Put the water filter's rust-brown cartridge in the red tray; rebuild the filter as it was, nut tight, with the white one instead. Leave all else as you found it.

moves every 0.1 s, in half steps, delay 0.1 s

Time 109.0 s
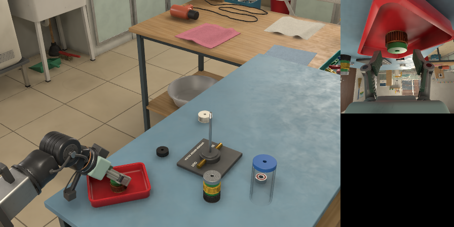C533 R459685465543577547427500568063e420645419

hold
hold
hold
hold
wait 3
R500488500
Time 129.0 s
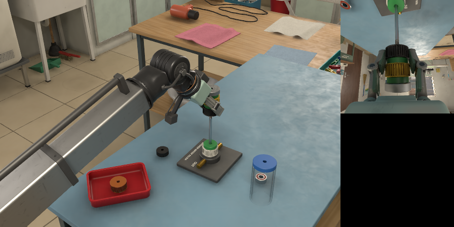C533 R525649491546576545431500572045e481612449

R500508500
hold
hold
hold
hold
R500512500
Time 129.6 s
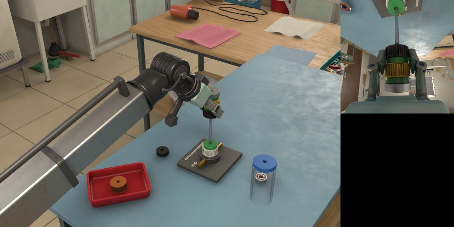C533 R525651491546576545431500572045e481614449

R500528500
R500554500
R500576500
R499590498
R499594498
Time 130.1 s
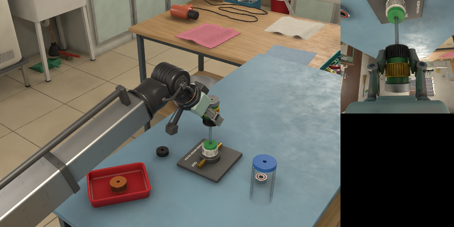C533 R525659491546576545431500572045e481620449

R499584498
R500568500
R500550500
R500536500
hold
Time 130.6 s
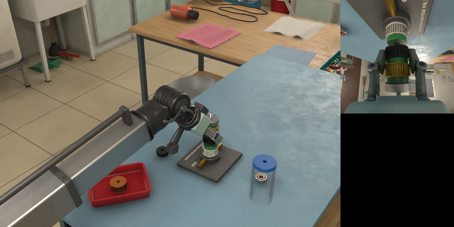C533 R525673491546576545431500572045e481634448

hold
hold
hold
R500500500500500500518
hold
hold
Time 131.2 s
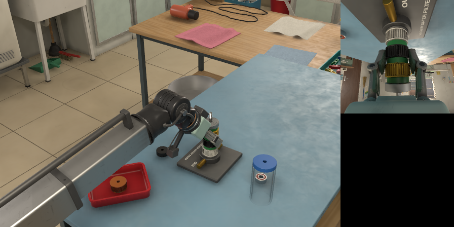C533 R525675491546576545431500572045e481636448

hold
R497500499
R491496493
R484488484
R467472468
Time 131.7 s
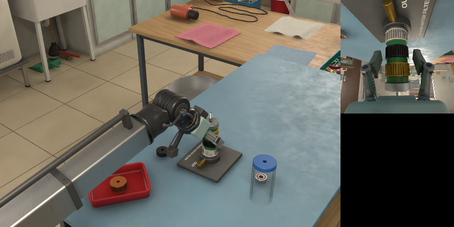C533 R524675491546576545431500572063e480636448

R454460453
R456452440498502501500
R468450433496502505514
R508452430490506511500
R546456429483510519500
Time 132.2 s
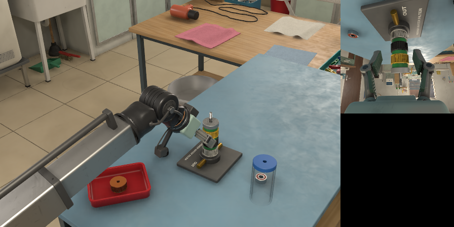C533 R517667481546577544431500573066e474630440

R580462428479514524500
R601462427477516528500
R609464425475516529500
R613464424476516530500
R613464424476516530500
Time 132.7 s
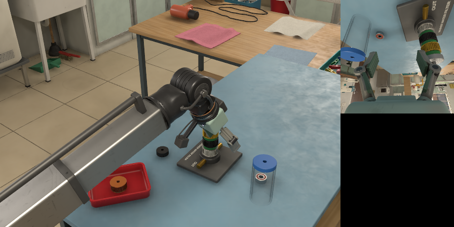C533 R533660467536589529438500578077e491617436

R612466425478516529500
R601472434479514528500
R583480444482512524500
R558498461
R535512477
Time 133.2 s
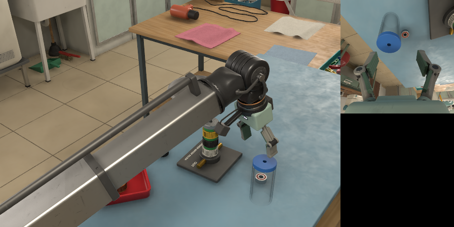C533 R552654454520597513446500584077e519607433

R516516488498502504500
hold
hold
hold
hold
R500510500
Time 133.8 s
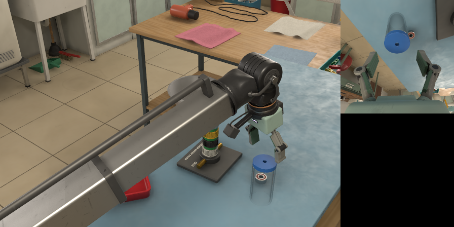C533 R556656452518598511447500585077e525607432

R500522500
R500542500
R501558502
R500566500
R500564500
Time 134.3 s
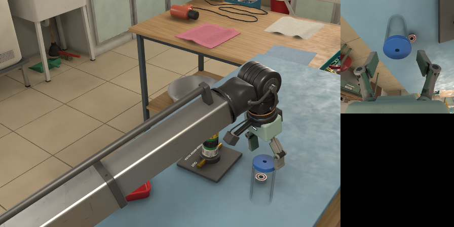C533 R556662452518598511447500585077e525612432

R500554500
R500540500
R500524500
hold
hold
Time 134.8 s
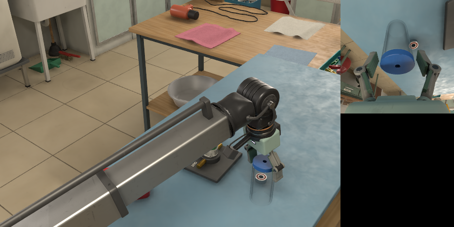C533 R556671452518598511447500585077e525621432

R500502500500500500472
hold
hold
hold
hold
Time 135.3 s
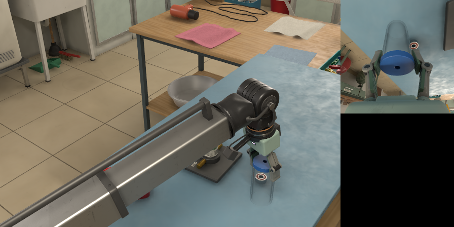C533 R556672452518598511447500585058e525621432

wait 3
R500488500
R501474502
R496446505
R489422513500498500500
R474406534500496500500
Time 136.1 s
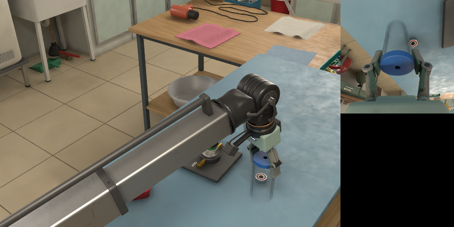C533 R556667452518598511447500585058e525619432

R458398555500492500500
R443400573500488500500
R436400581500488500500
R432402586500486500500
R433402588500488500500
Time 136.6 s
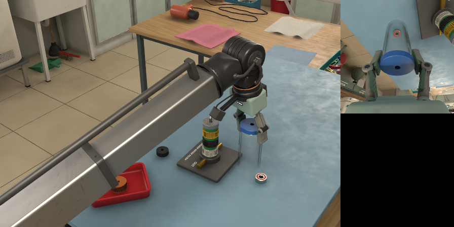C533 R547648463517598512442500581058e519602441

R433402588500486500500
R433402588500486500500
R433404588500486500500
R432406586500488500500
R438424580500488500500
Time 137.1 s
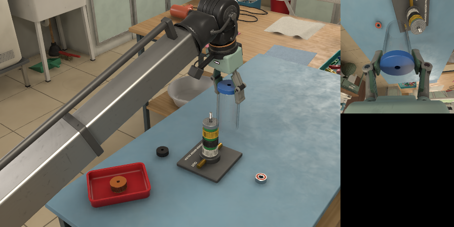C533 R534630480516598514435500576058e508585456

R447446568500490500500
R463480547
R479506528
R489514513501498502500
R498512504
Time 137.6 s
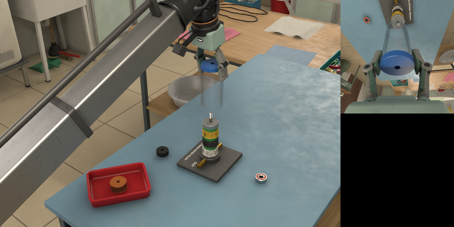C533 R526623491515598514431500572058e500577467

hold
hold
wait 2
R500510500
R500524500
R500542500
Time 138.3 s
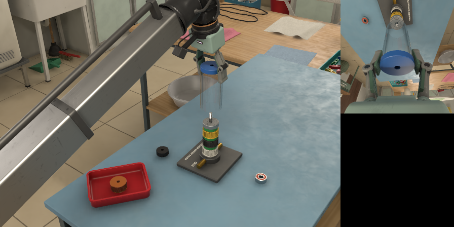C533 R525624492515598515431500572058e501578467

R500554500
R500556500
R500554500
R500556500
R500560500
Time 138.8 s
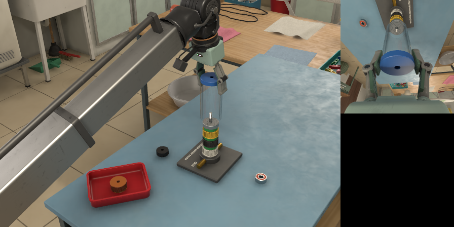C533 R525633492515598515431500572058e500587467

R499572498
R499580498
R499586498
R500580500
R498566501
